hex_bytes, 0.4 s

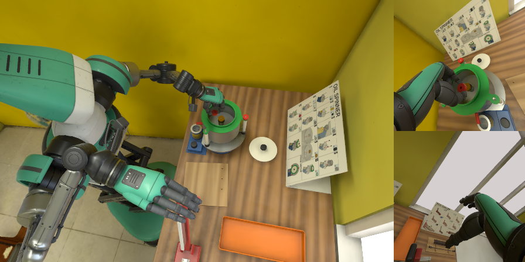R -92 558 148, 46 87 -19, 80 -50 -33, 96, tips 15 -12 123, 21 106 124, 4 106 125, -13 107 122, -28 104 102. L 6 856 581, 1 100 0, -99 1 -13, 10, tips 16 -29 124, 15 -62 125, 7 -45 63, -10 -42 56, -22 -42 51. Base. Camera 1129, -7 86 50, 100 8 0

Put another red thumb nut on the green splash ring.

8008008008008008000008008008008008008008008008008008008008008008003C679B8467FC81966AFFF800800800800800800800800800800800800800800800800800800
